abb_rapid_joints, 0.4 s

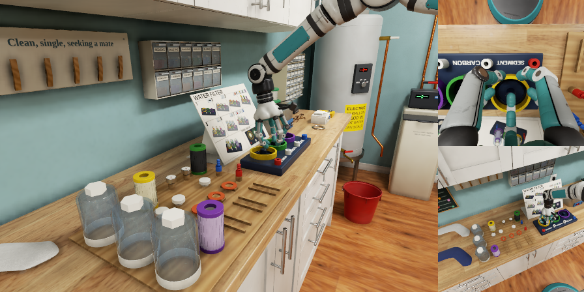R joints -8 65 63 -1 66 -38, 678 85 98, -23 -5 -97, 66 72 -19, 47, tips 0 -29 147, 28 -9 147, 25 33 147, -14 19 145, -38 -13 147. Torso joints 889. Base. Camera 168 903 416, 66 -68 -33, -72 -69 -3
MoveAbsJ [-8.1,64.8,63.0,-0.9,65.5,-38.3], vmax, fine, tool0;
g_MoveTo 46.5;
Set_thumb [0.0,-29.2,146.8];
Set_index [28.0,-9.0,146.5];
Set_middle [24.8,32.8,146.8];
Set_ring [-13.6,19.2,145.3];
Set_little [-38.4,-13.3,146.9];
Set_torso [889.4];
Set_base [0.0,0.0,0.0];

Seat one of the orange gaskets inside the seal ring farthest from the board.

MoveAbsJ [-11.9,60.6,63.5,0.1,68.1,-35.5], vmax, fine, tool0;
g_MoveTo 46.0;
Set_index [28.6,-9.0,146.6];
Set_middle [23.9,32.8,146.8];
Set_ring [-13.7,18.3,146.8];
Set_little [-38.4,-12.3,146.9];
